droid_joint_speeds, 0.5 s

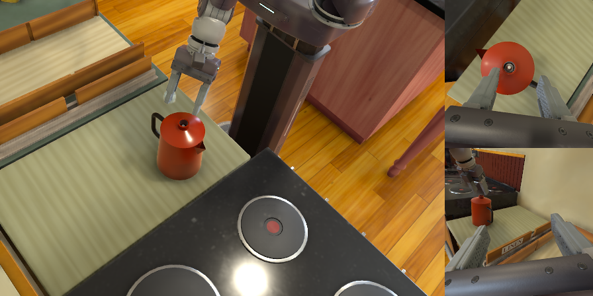R joints 88 77 -8 118 -131 -81 155, 232 -351 283, 71 70 -7, 68 -66 33, 94. L joints -33 4 78 84 -100 23 -23, 392 73 209, 46 16 -87, 43 -90 6, 58. Torso joints 888. Base. Camera 835 505 930, -48 -32 -81, -71 69 15

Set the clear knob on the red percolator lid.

[0.00, 0.00, 0.00, 0.00, 0.00, 0.00, 0.00, 0.00, -0.26, 0.43, -0.39, 0.01, 0.81, -0.06, 0.13, 0.38, 0.000, 0.000, 0.000, 0.000]
